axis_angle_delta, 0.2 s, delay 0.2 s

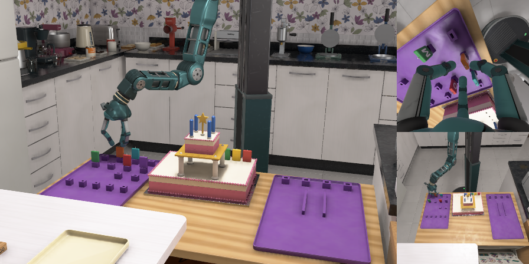R 436 218 89, 0 0 -100, -99 -13 0, 32, tips 0 -25 153, 21 12 153, -21 12 153. Base. Camera 347 1959 653, -11 -95 -29, -99 12 1

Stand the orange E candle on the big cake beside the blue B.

position: 0.0 0.0 -1.3; rotation: 0.00 -0.12 -0.99 0.8; gripper: 2.2; thumb: 0.0 0.6 0.0; index: -0.5 -0.3 0.0; middle: 0.5 -0.3 0.0
base: 0.0 0.0 0.0
